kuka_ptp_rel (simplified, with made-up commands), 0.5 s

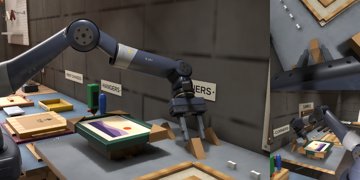R joints 22 66 39 -37 76 -82, 608 -358 1019, -20 -55 -81, -94 34 0, 42. Torso joints 592. Base. Camera -21 -954 1323, 56 81 -19, 82 -57 0

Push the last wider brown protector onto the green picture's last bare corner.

PTP_REL {A1 0.63, A2 0.97, A3 0.64, A4 -0.22, A5 -1.95, A6 0.69}
GRIP(35.9)
